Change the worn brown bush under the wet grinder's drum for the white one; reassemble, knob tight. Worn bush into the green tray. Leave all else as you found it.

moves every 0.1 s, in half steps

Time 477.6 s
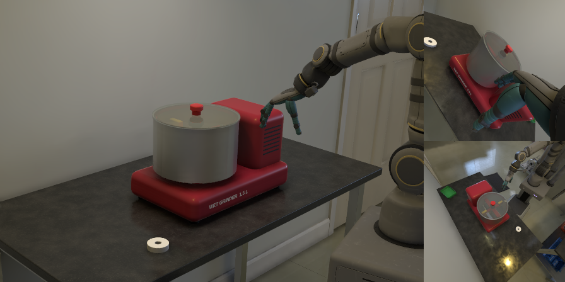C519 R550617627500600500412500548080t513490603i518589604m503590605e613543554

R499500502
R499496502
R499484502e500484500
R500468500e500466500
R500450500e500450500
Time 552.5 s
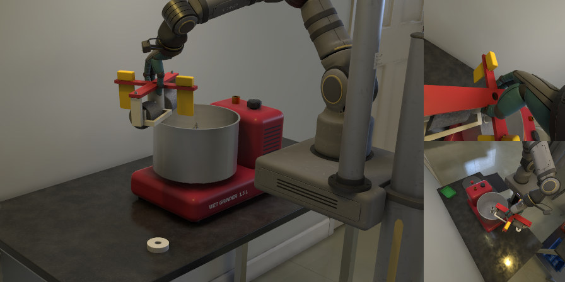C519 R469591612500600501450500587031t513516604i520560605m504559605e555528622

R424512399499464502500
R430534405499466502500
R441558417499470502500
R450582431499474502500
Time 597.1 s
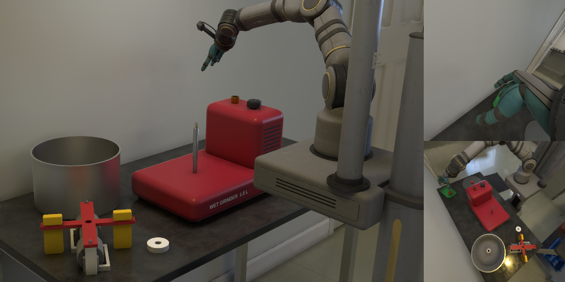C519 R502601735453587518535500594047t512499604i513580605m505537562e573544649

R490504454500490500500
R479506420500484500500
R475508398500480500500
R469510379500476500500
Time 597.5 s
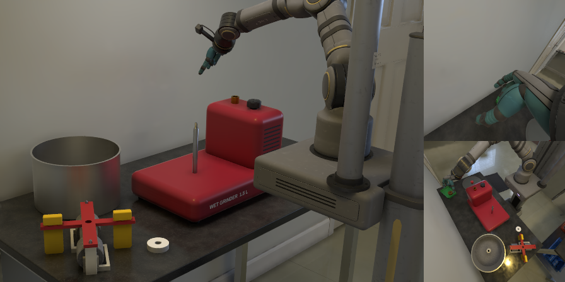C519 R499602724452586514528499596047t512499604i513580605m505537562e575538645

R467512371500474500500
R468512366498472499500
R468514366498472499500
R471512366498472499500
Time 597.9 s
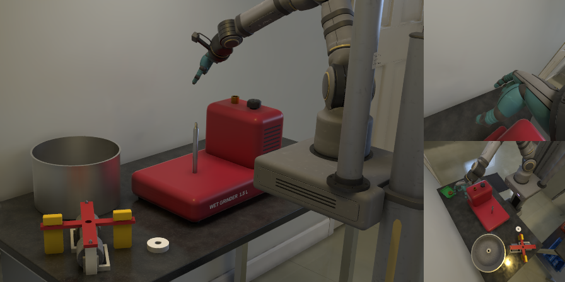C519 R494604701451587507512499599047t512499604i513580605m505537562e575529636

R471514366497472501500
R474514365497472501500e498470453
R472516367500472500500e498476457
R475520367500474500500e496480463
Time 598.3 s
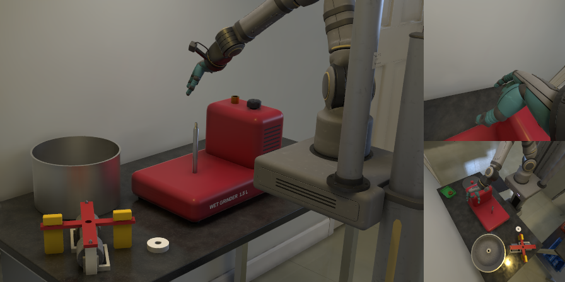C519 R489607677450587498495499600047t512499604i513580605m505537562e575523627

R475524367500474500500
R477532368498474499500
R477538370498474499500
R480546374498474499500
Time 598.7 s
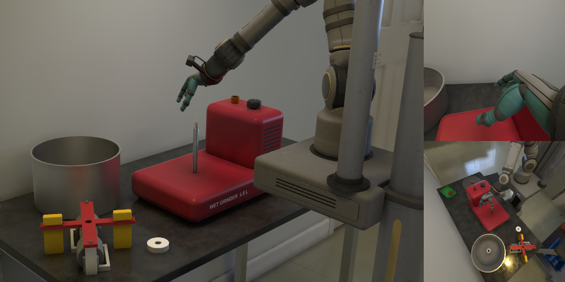C519 R484612654451587491480499598047t512499604i513580605m505537562e573521623

R481554375499476502500
R483560377499476502500e464532541
R483564379500476500500e453542548
R487568382498476499500e440552549
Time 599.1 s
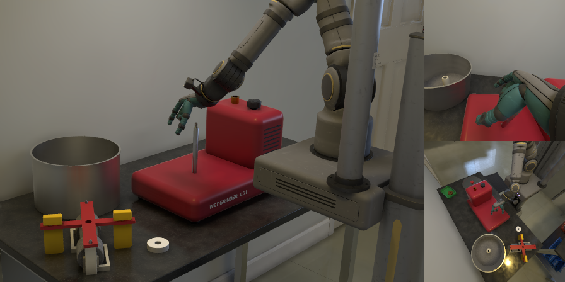C519 R481622632453587484466499594047t512499604i513580605m505537562e567526628

R487572384498478499500e427560542
R489576386500478500500e417568535
R489578388500478500500
R491580389500478500500
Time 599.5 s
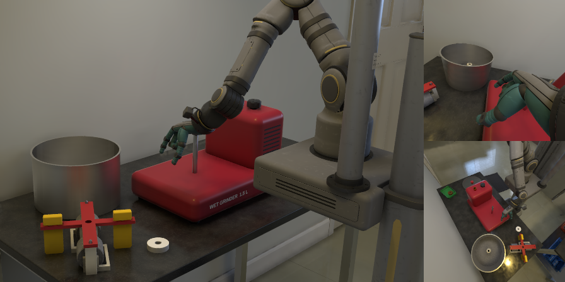C519 R479635612456587477454499589047t512499604i513580605m505537562e553537634

R491582389500480500500
R491582389500480500500
R490580391500480500500
R492578395500480500500
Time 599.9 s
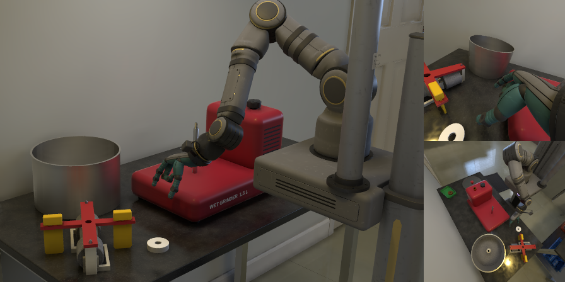C519 R477649592459587472443499582047t512499604i513580605m505537562e537552632

R494572403497482501500e435584460
R494556423497484501500e453568466
R496540446500488500500e469548474
R499522470
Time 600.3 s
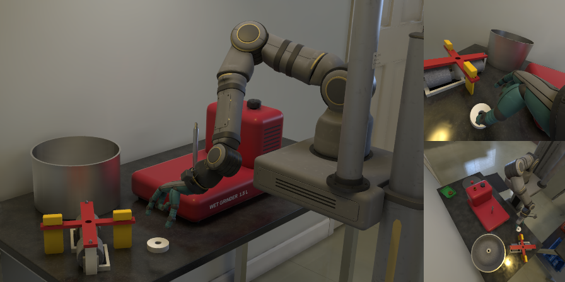C519 R476660577462587468435500576047t512499604i513580605m505537562e527564625

R499510487500498500500
hold
hold
hold
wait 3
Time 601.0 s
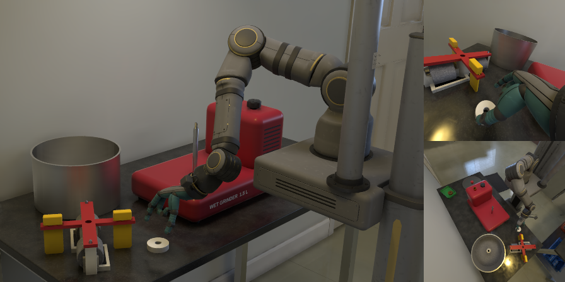C519 R476662575462587468435500576047t512499604i513580605m505537562e526566624

hold
R502496504
hold
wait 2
R504514501
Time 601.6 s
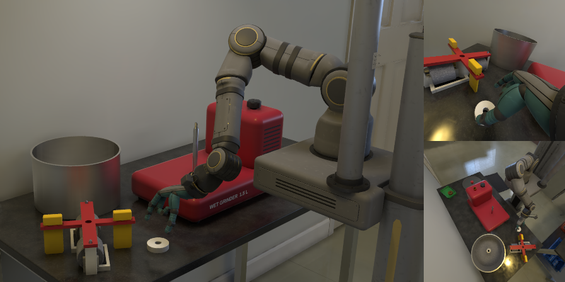C519 R476661576462587468435500576047t512499604i513580605m505537562e526565624

R507530500
R509548501
R506554502
R503552502
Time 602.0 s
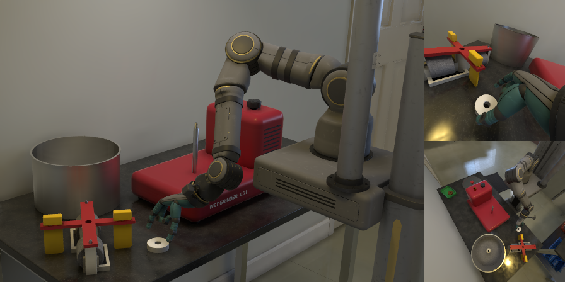C519 R477668575462587468435500576047t512499604i513580605m505537562e525570623

R502542501
R502526501
hold
hold
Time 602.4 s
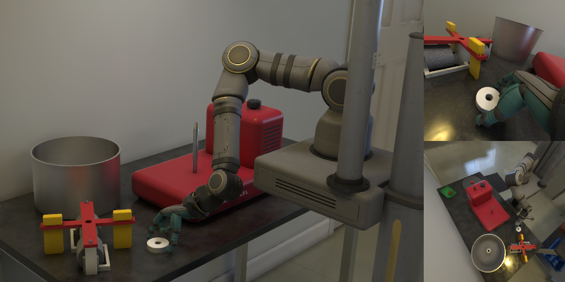C519 R478674576462587468435500576047t512499604i513580605m505537562e524575622

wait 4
Rt500506500i500494500
hold
Rt500506500
Rt500505500i500495500
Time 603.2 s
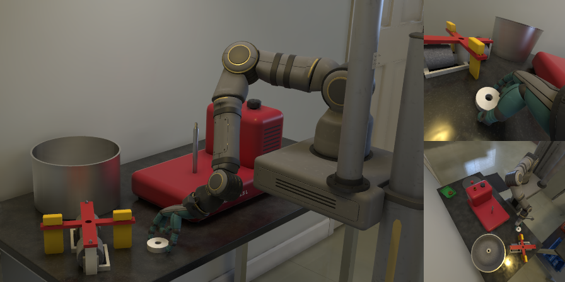C519 R478674576462587468435500576039t512503604i513575605m505537562e524575622

Rt500505500i500494500
hold
Rt500504500i500495500
Rt501500500i500499500
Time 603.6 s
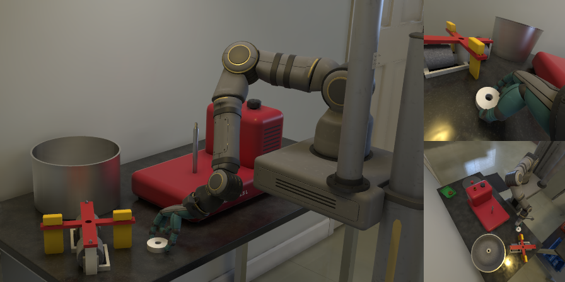C519 R478674576462587468435500576032t512508604i513569605m505537562e524575622

Rt501506500i501492500
Rt501515499i501485498m500500497
Rt501522497i502479496
hold
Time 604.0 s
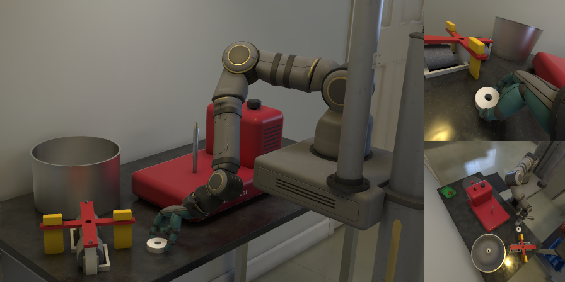C519 R478674576462587468435500576030t513509604i513567605m505537560e524575622

R500488500t501523496i502479496m500500497
R500468500
R502444511500506500500m500500497
R508430530500518500500e520448524
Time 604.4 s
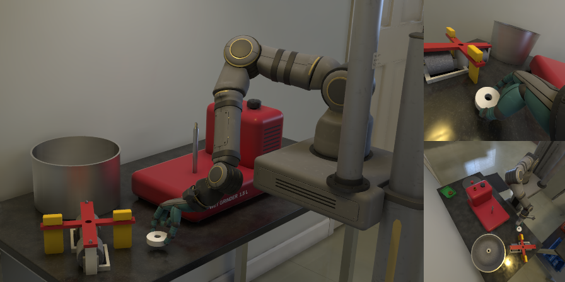C519 R477668576462587468436500577029t513510604i512567605m505537557e524571623

R512424550499530502500m500500498e527446531
R515426563500538500500e531450533
R517428570500542500500m500500498
R520430570500544500500
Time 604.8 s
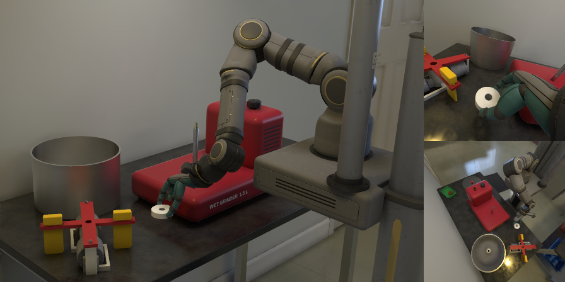C519 R480655587455587477455500589029t513510604i512567605m505537555e529562628

R522432571500546500500
R523434569500546500500m500501498
R523434569500546500500
R526434569500546500500
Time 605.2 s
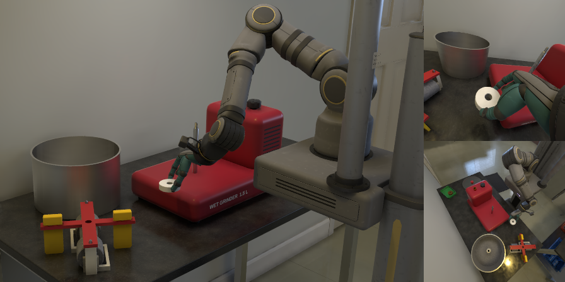C519 R484644599451586490481500598029t513510604i512567605m505538553e536553632

R528434568500546500500e544460521
R528436568501546498500e546462522
R531436568501544498500e548464518
R533434569501544498500e550462515
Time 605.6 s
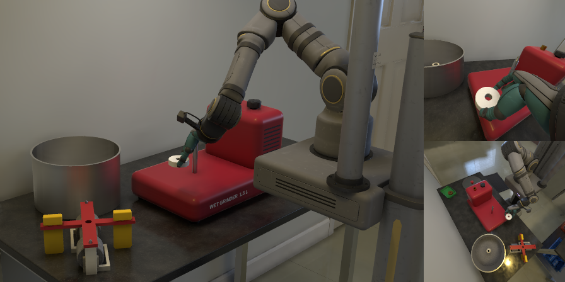C519 R488634610450587502504500600029t513510604i512567605m505538552e544546636

R536434568500544500500
R537434567500546500500
R537434567500546500500
R540434566500546500500
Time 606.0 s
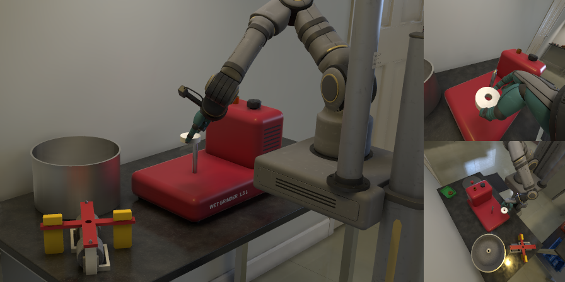C519 R494622622452587515531500595029t513510604i512567605m505538552e554539638

R541440567500546500500e554474506
R544452567500546500500e549482507
R540470562500542500500e536490508
R535492551500534500500e522498508
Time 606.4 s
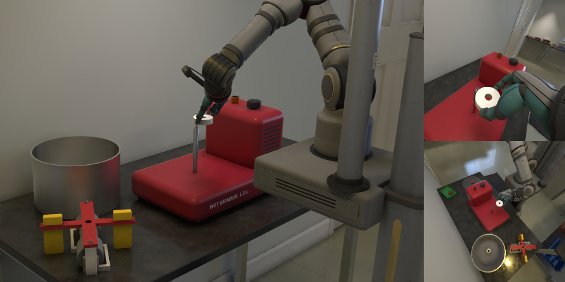C519 R502613635459587528558501582029t513510604i512567605m505538552e563536639

R527506535501524498500t500522497
R515508520
R506504509
hold
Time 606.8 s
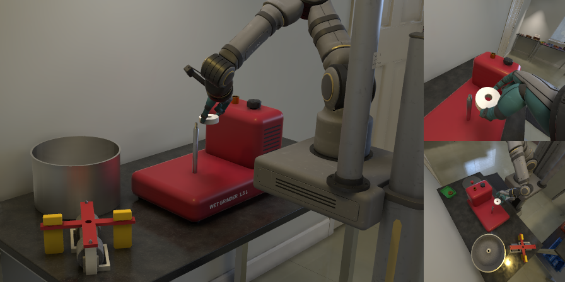C519 R505615638462587532564500577029t511510605i512567605m505538552e564536640

hold
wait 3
R485502514502500501500
R470504526
R457508538501500503500
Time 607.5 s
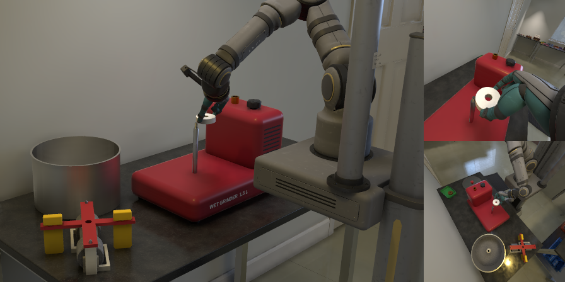C519 R502615641462586532564500577029t511510605i512567605m505538552e563536640

R454514539
R468524529
R483534515
R495540504
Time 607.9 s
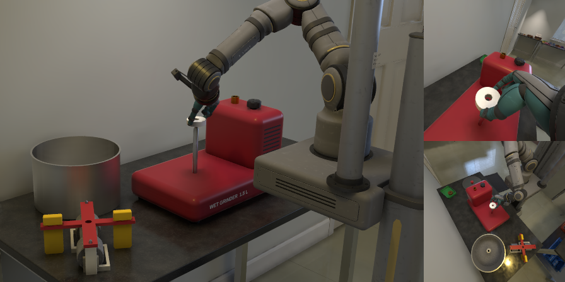C519 R497620645461586532564500577029t511510605i512567605m505538552e559540641

R499542502e480526511
R502550501e479532512
R502558501t502522496e477536513
R502572501e468542512
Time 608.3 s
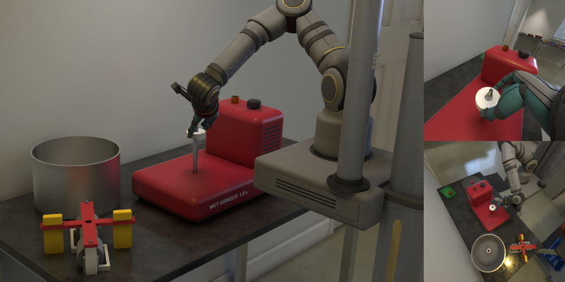C519 R497627645461586532564500577029t511510605i512567605m505538552e555545643

R500580500e463548511
R502588501e462554510
R502588501e464556507
R502582501e468554505
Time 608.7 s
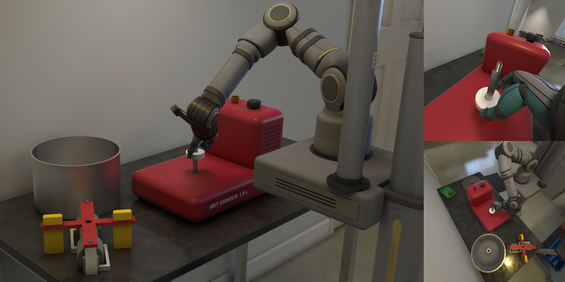C519 R497642645461586532564500577029t511510605i512567605m505538552e549554645

R500570500e473548504
R502556501
R502540501
R502524501
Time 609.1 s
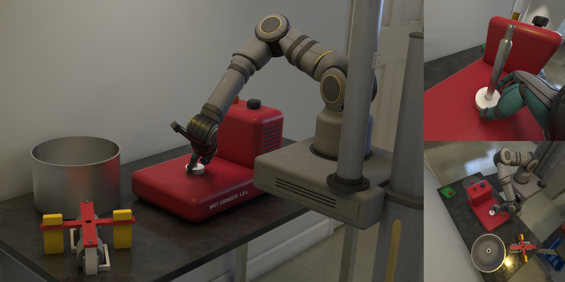C519 R497653645461586532564500577029t511510605i512567605m505538552e545561645

hold
hold
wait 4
Rt501511499i501489499
R499500502500498500500t499500500i500499500
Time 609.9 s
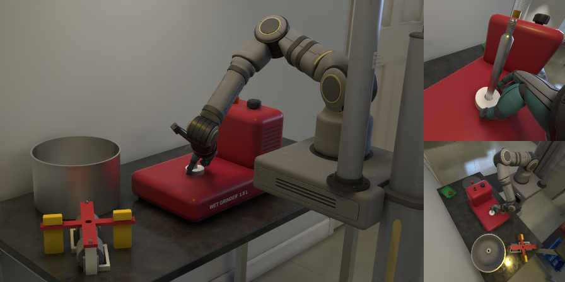C519 R497654645461586532564501577030t512510605i512568605m505538552e544562645

Rt500499500i500501500
R503500499t500499500i500501500
R515494489t500498500i500502500
R531486475t500498500i500502500
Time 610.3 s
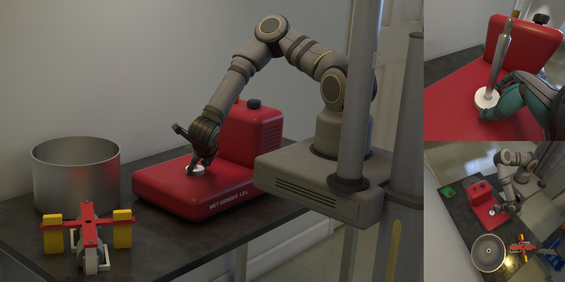C519 R497654645460586532563501578033t512508605i512569605m505538552e544561645

R544462465t500492500i500508500m500499504
R547438460t500490500i500511500m500498506
R529408464494502501500t501492500m500499507e543438498
R506390473490502500500m500500505e554432499
